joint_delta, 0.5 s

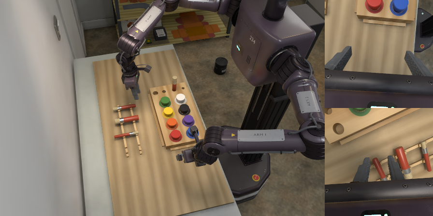R joints 98 22 -114 65 -69 29 -22, 577 -127 122, -12 21 -97, 39 91 14, 36. L joints 112 69 -125 103 -59 29 -148, 452 270 145, -4 -48 -88, -100 8 0, 110. Torso joints 784. Base. Camera 758 803 1204, -20 -59 -78, -95 31 0

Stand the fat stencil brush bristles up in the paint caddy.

R444326419261600550338500 L500501500502500500501500 B500500500
